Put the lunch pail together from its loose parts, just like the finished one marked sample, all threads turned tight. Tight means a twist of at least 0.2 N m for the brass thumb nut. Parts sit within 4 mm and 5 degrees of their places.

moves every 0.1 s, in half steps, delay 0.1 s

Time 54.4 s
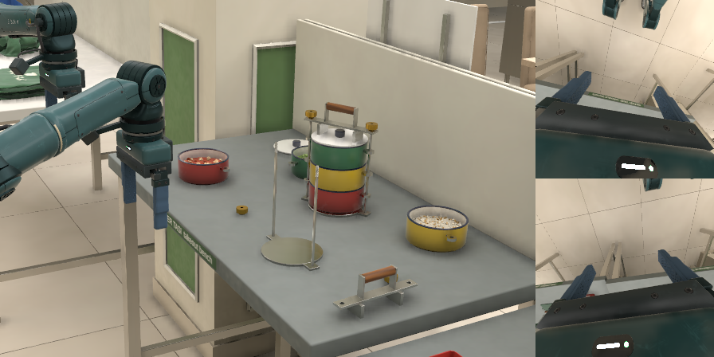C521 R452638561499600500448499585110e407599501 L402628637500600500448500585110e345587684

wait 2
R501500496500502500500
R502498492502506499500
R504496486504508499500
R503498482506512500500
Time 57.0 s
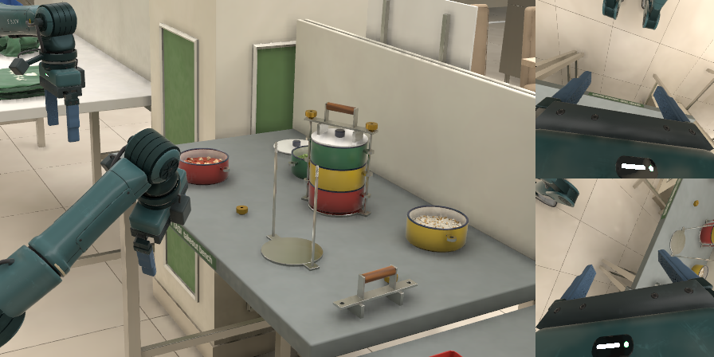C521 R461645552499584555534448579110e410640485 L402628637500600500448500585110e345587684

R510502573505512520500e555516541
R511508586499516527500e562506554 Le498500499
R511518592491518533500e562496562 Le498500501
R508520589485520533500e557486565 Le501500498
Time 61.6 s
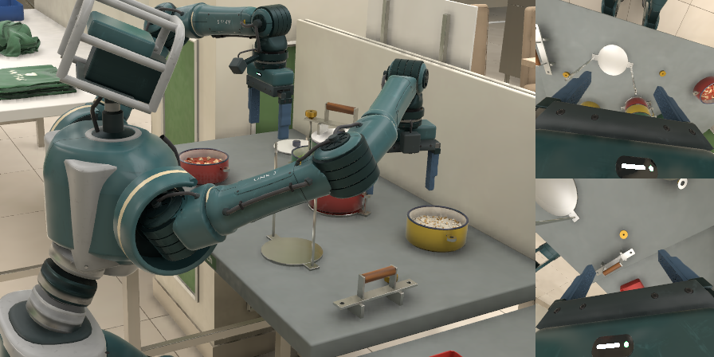C521 R567647614500600500598500520110e534610549 L505628650500600500452500588110e450587699

B533487498
B526490498
B518494499
B510497499
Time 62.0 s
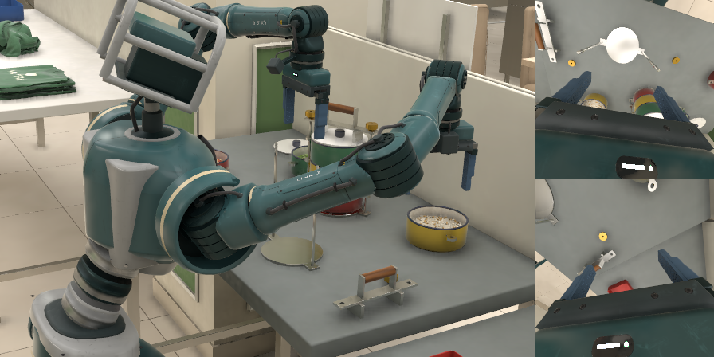C521 R583647615500600500598500519110e549610550 L521628652500600500453500588110e467587701

hold
hold
hold
hold
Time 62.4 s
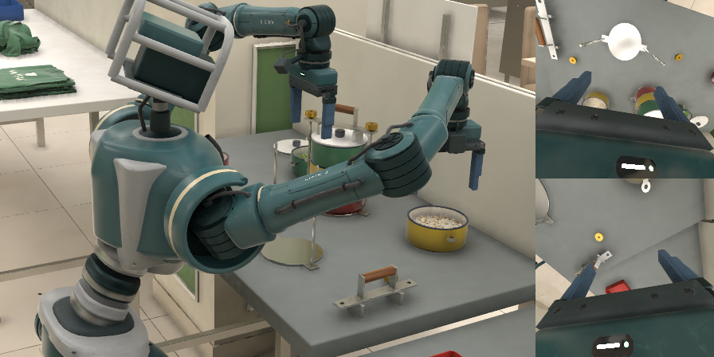C521 R585646615500600500598500519110e552610551 L523628652500600500453500588110e469587702

hold
E509505
E532519
E564538
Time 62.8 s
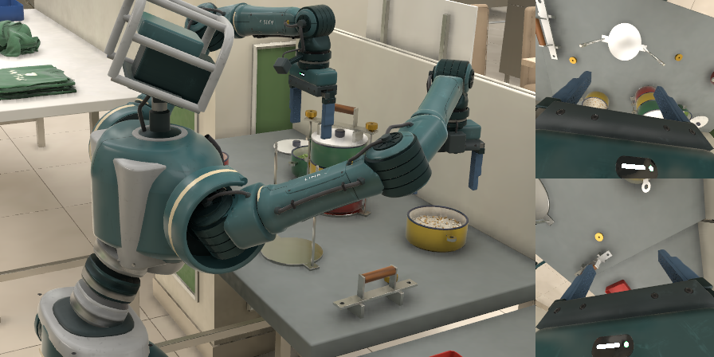C521 R585646615500600500598500519110e552610551 L523628652500600500453500588110e469587702

E593555
E605562
E597557
E568540
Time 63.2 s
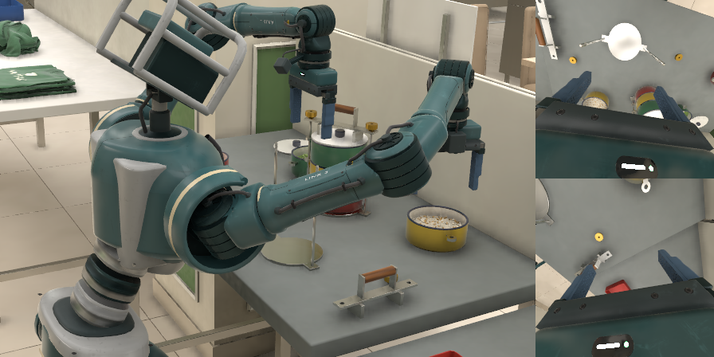C521 R586646615500600500598500519110e552610551 L523628652500600500453500588110e469587702

hold
hold
hold
hold
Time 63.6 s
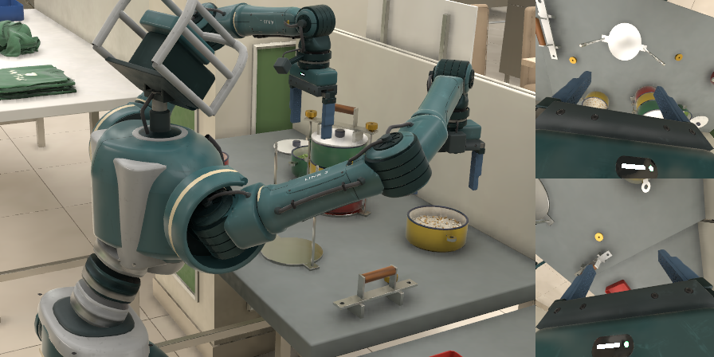C521 R586646615500600500598500519110e552610551 L523628652500600500453500588110e469587702

hold
hold
L492508520500490500460
L481516543500480500460
L472524564500470500460
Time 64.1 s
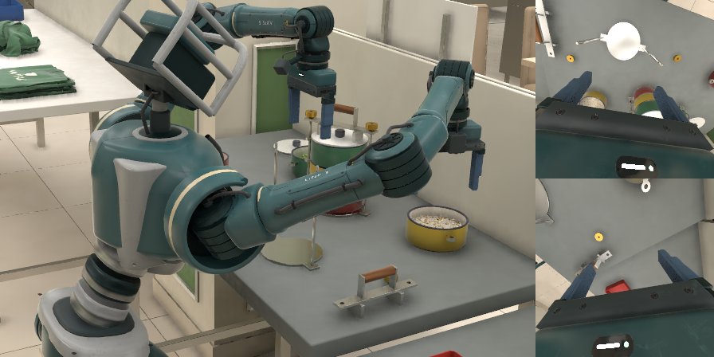C521 R586646615500600500598500519110e552610551 L522629655500600500449500586104e469587703

L468528577500464500460e447508555
L465532583500460500460e440510556
L464532584500460500460e439516555
L465532586500460500460e440520551
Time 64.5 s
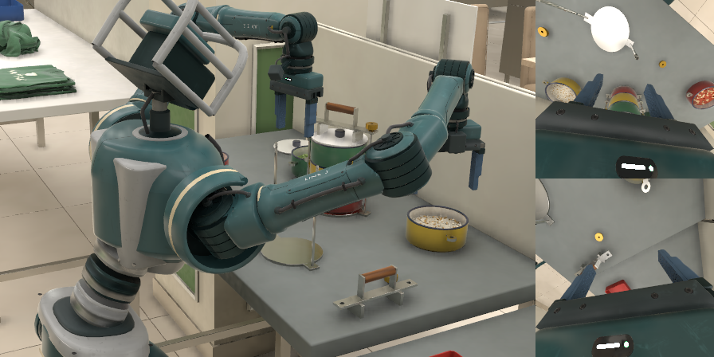C521 R586646615500600500598500519110e552610551 L515635671500600500428500569068e458589714

L465532586501460501467e439524547
L464530584501460501500e439526544
L464532584500460500500e440530542
L464532584500460500500e440532540
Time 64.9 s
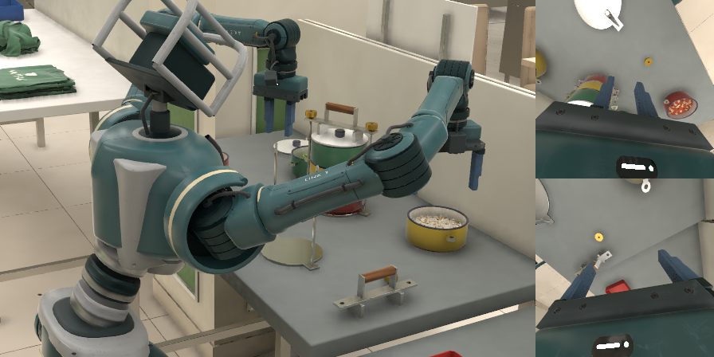C521 R586646615500600500598500519110e552610551 L508642689500600500411500545032e445594725

L464532584501460501500e441536535
L464532584501460501500e443538531
L464532584501460501500e443540528
L462532586500460500500e444542524
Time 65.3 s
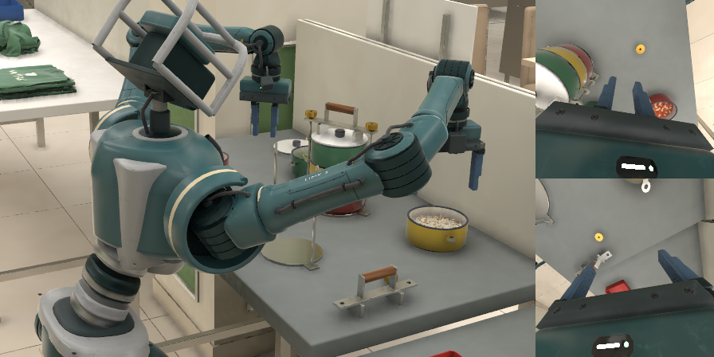C521 R586646615500600500598500519110e552610551 L500649706500600500402500517031e432602733

L464532587501460499500
L464532584503460500500
L464532584501460501500e458558521
L464530584500460500500e461560518
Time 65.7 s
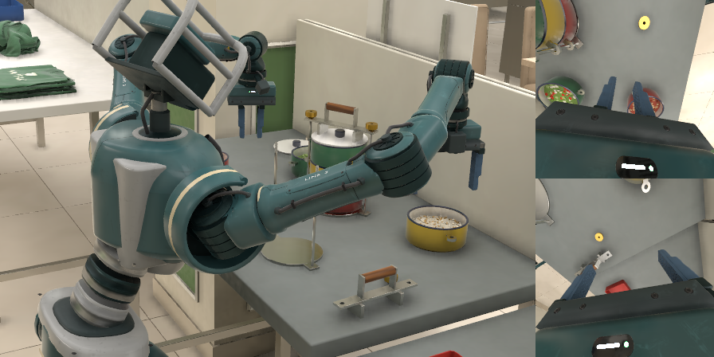C521 R586646615500600500598500519110e552610551 L492656724500600500401500488031e420611737

L462532586500460500500e459552511
L464532584501460501500
L465532583501460501500
L464532584501460501500
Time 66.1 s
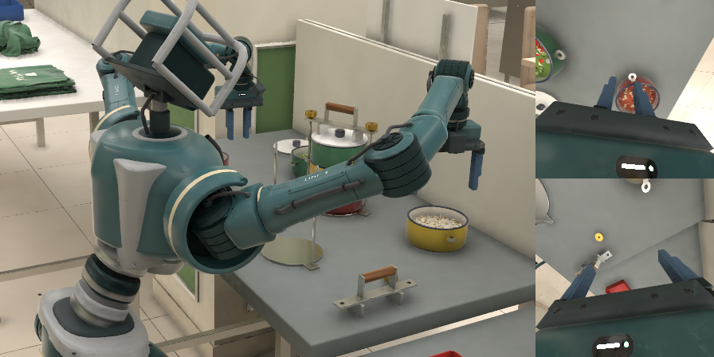C521 R586646615500600500598500519110e552610551 L484663742500600499409500459031e412623740

L464534584501460501500
L465532583501462501500
L466530579501464499500
L472524564501470499500
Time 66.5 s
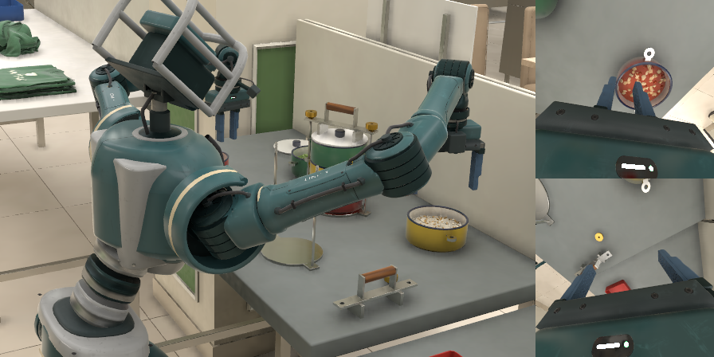C521 R586646615500600500598500519110e552610551 L477670760500600499424500435031e407631741

L478518546501478501500
L491508524501488501500
hold
hold
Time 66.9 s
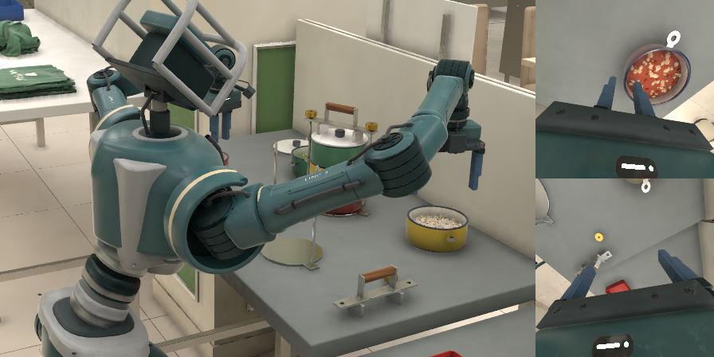C521 R586646615500600500598500519110e552610551 L473673768500600500434500425031e405633740

hold
hold
L501524496
L503546494
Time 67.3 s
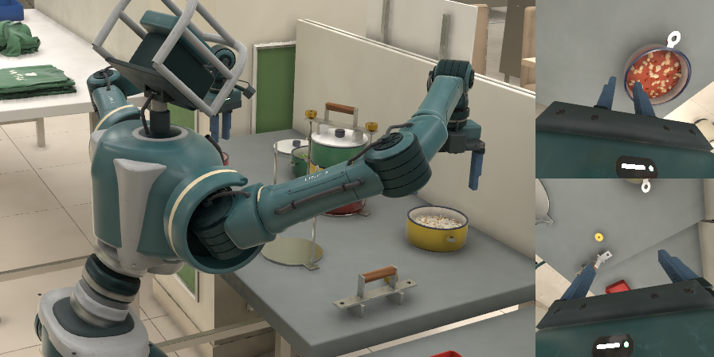C521 R586646615500600500598500519110e552610551 L473673768500600500434500425031e405633740

L501556496
L500548497
L499530499
L500510500500502497500
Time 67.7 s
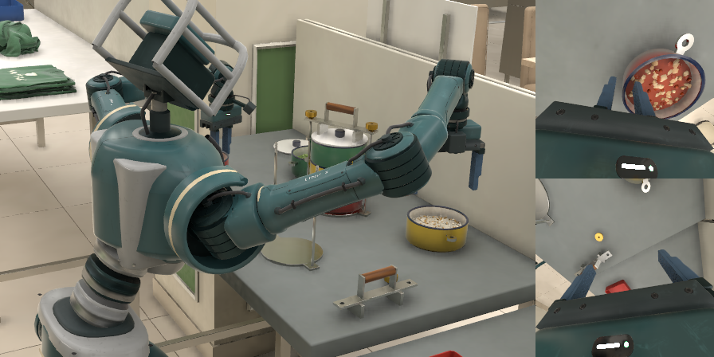C521 R586646615500600500598500519110e552610551 L473684767500600500434500425031e404636740

hold
L500500500500500500470
hold
L500500500
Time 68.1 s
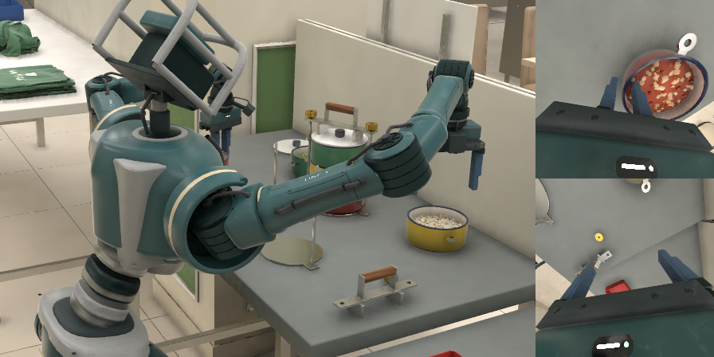C521 R586646615500600500598500519110e552610551 L473685767501600500433500425021e403637740

hold
hold
hold
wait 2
L501468499
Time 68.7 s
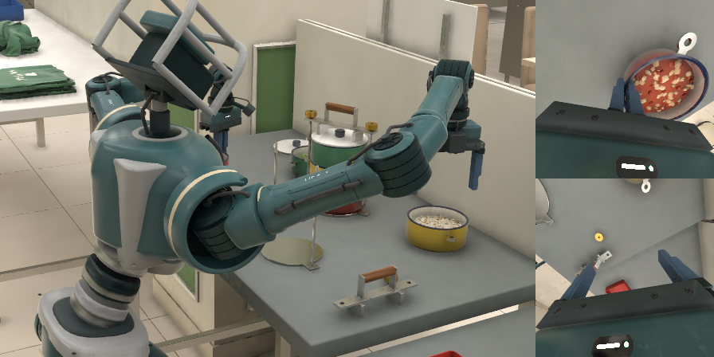C521 R586646615500600500598500519110e552610551 L473684767500600500433500425006e404637740

L503438494500502500500
L516418469500504500500
L528418441499506501500
L539424421499508501500
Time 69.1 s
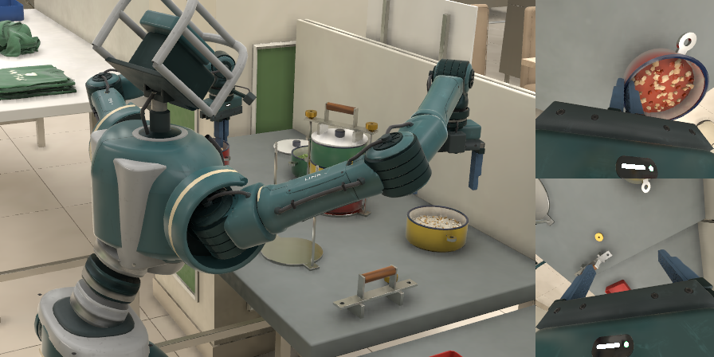C521 R585646615500600500598500519110e552610551 L475675765501600500432501426006e405635740

L543432414499508501500
L545438410500508500500
L545440410497508500500
L545440410497506500500
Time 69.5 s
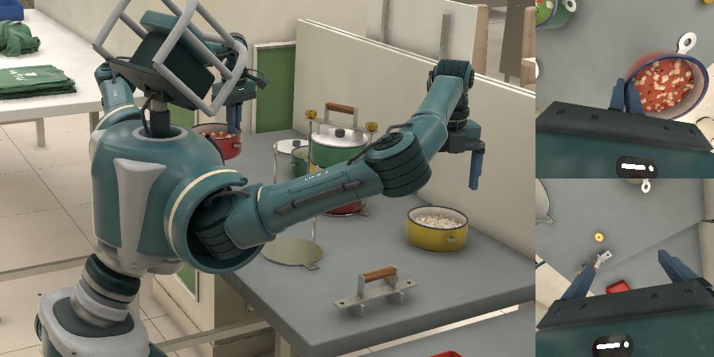C521 R586646615500600500598500519110e552610551 L483660747501600501428501430006e411626741

L545438410499506501500
L545438410499508501500
L545438410499508501500
L545440410497506500500
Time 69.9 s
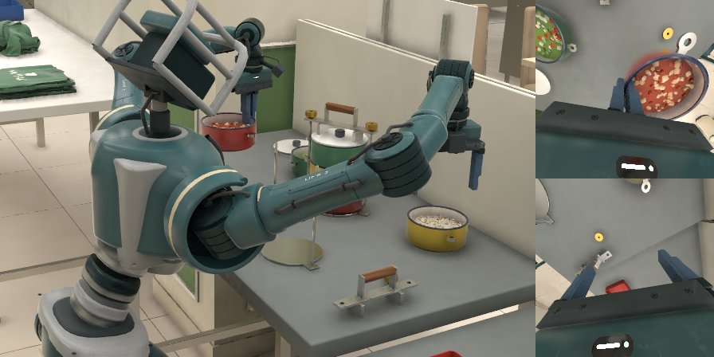C521 R586646615500600500598500519110e552610551 L493648729501600501425501434006e422615739

L545440410497506500500
L543440409500508500500e560438463
L545442407500508500500e561438456
L545444407499508501500e563444452
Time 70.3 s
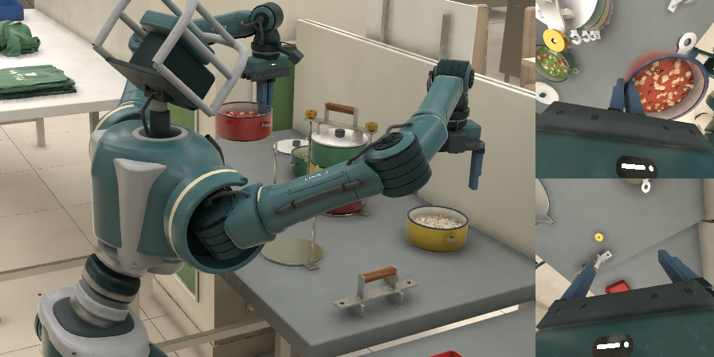C521 R586646615500600500598500519110e552610551 L502635710501600501422501438006e435603734

L546446408497508500500e564450448
L547448407497508500500e564454442
L546450406500506500500e564458436
L546456403500506500500e565464432
